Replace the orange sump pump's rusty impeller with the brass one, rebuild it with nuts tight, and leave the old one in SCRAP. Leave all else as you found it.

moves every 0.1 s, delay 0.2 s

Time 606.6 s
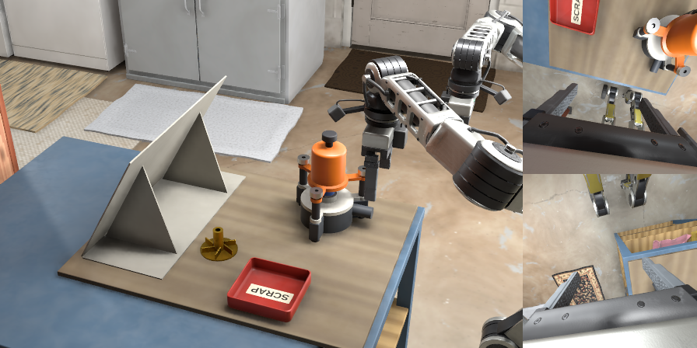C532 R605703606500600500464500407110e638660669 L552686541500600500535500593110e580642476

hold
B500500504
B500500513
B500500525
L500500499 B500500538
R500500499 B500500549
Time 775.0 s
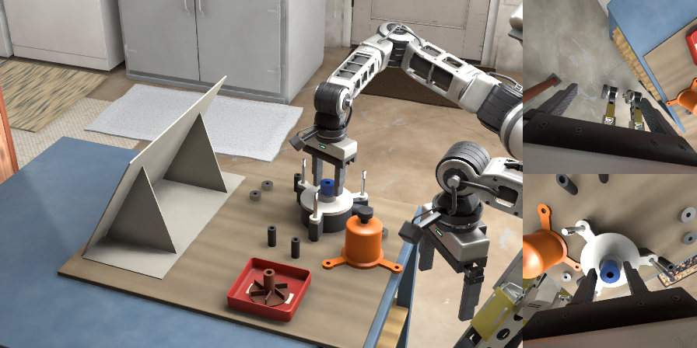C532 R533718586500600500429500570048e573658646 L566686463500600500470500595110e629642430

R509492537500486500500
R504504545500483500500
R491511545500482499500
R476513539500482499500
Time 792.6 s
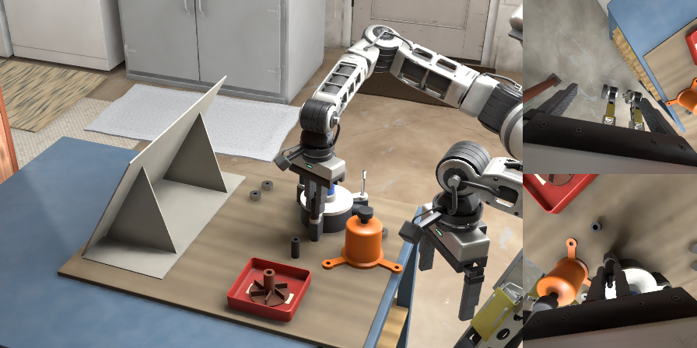C532 R524719568500600500428500570016e561654629 L566686463500600500470500595110e629642430

hold
R500501500
hold
R499495499
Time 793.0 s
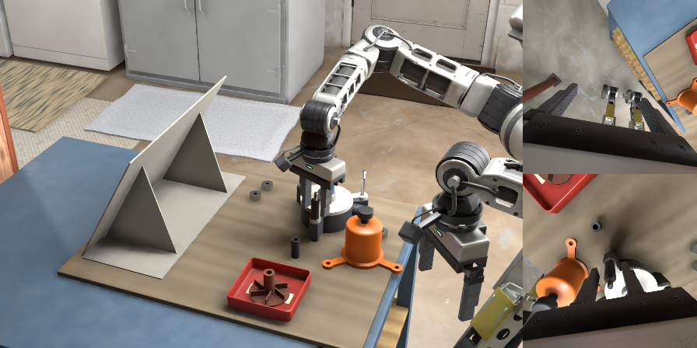C532 R525719568500600500428500570040e561654629 L566686463500600500470500595110e629642430

R498486497500499500500
R493483489500495500500
R484487478500489500500
R479501472500485500500e487499466
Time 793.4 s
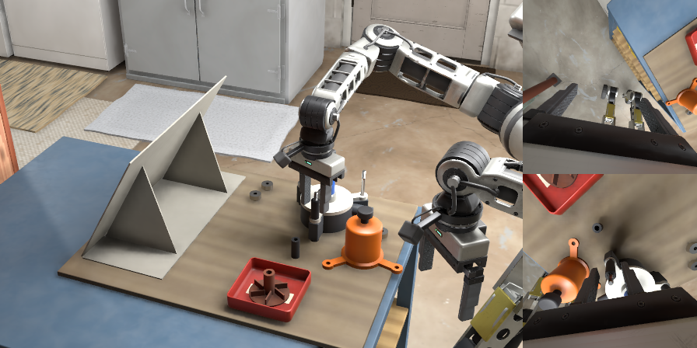C532 R524715567500600500427500569040e561653629 L566686463500600500470500595110e629642430

R478519471500485500500
R483526477500488500500
R491522488
R497514496500498501500
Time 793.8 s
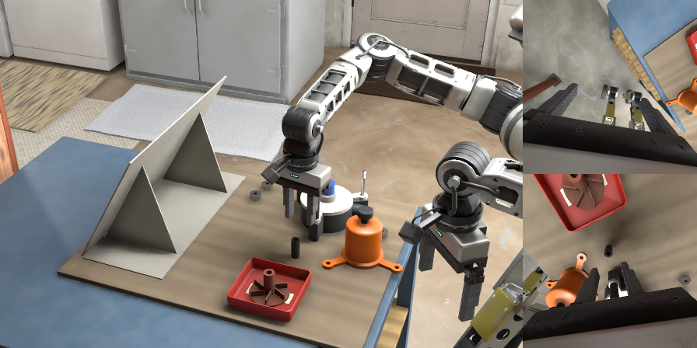C532 R515719555501600500415500552040e556654616 L566686463500600500470500595110e629642430

R499507499
R500503499
hold
hold
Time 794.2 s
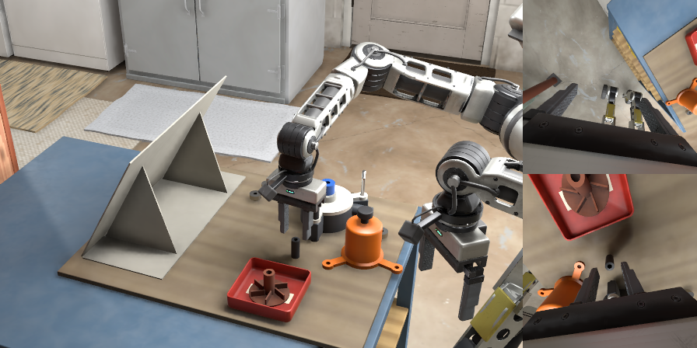C532 R513724553500600500413500549040e554657611 L566686463500600500470500595110e629642430

hold
R500506501
R501513501
R501519500
R500520500
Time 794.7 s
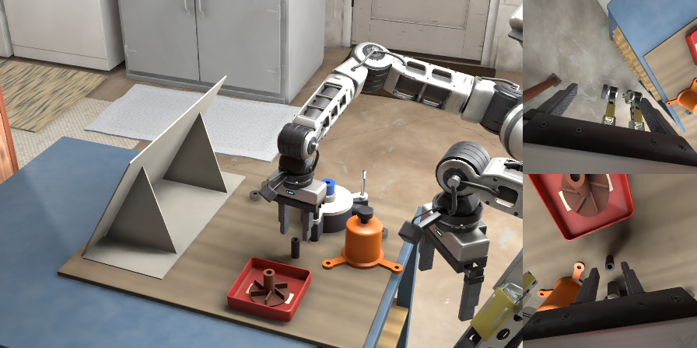C532 R514725553500600500413500549040e554658612 L566686463500600500470500595110e629642430

R500514500
R500507500
hold
R500501500
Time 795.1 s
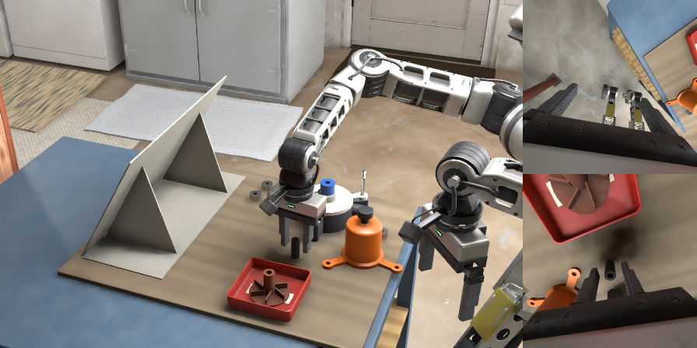C532 R514733553500600500413500549040e553661611 L566686463500600500470500595110e629642430

hold
hold
R500500500500500500460
hold
hold
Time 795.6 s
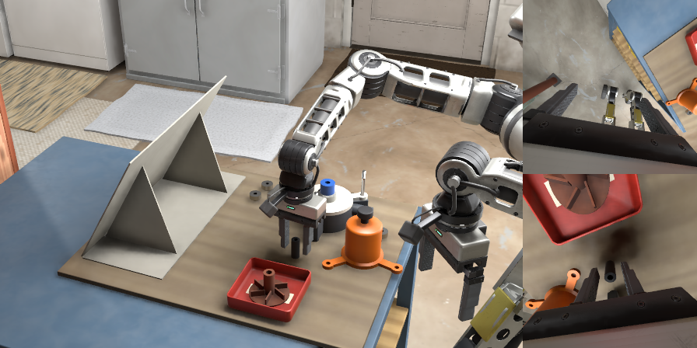C532 R514733553500600500413500549040e553661611 L566686463500600500470500595110e629642430

hold
R500499500
R500494500
R501487500
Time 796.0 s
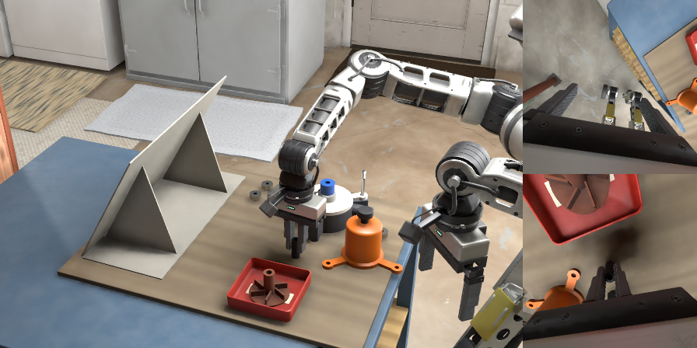C532 R514733553500600500413500549016e553661611 L566686463500600500470500595110e629642430

R511476501500501500500
R522467503500503500500
R531464506500504500500e512477520
R535465508500505499500e513478520
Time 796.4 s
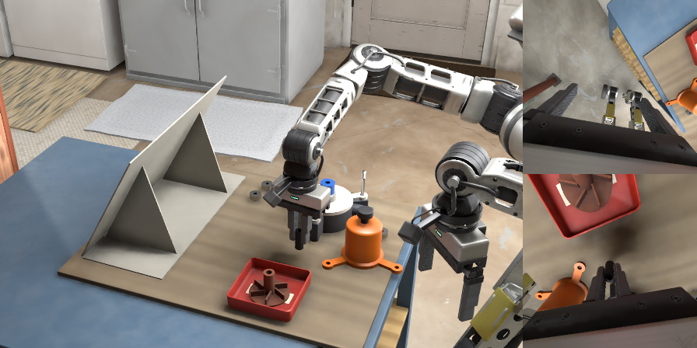C532 R517726553500600500414500550016e554659613 L566686463500600500470500595110e629642430

R536467512500505499500e515481523
R536470516500505499500
R536473523500505499500
R534476529500506499500
